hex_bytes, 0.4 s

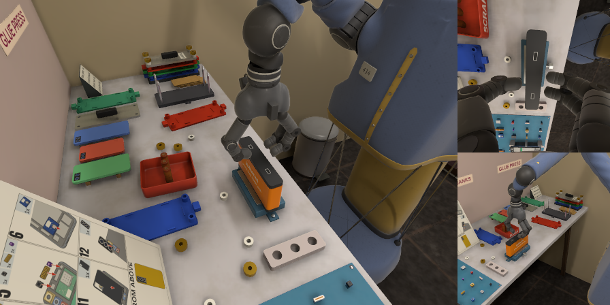R 60 399 449, 1 100 0, 93 -1 36, 40, tips 0 -32 158, 15 30 160, -15 30 160. Camera 530, -2 66 75, 100 2 0

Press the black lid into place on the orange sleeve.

7FF80377C81D8127FEBD9800800800800800800800800800
